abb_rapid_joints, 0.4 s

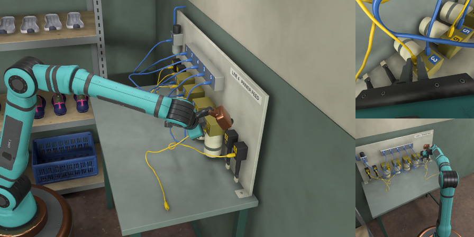R joints 32 14 88 46 65 -34, 819 -300 156, 58 40 -71, 5 85 53, 11. Camera 278 -1407 983, 31 79 -53, 93 -35 2
MoveAbsJ [31.8,14.2,87.6,45.8,64.8,-33.9], vmax, fine, tool0;
g_MoveTo 11.2;

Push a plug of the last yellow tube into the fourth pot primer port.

MoveAbsJ [31.0,15.5,86.8,47.3,62.2,-34.3], vmax, fine, tool0;
g_MoveTo 0.3;
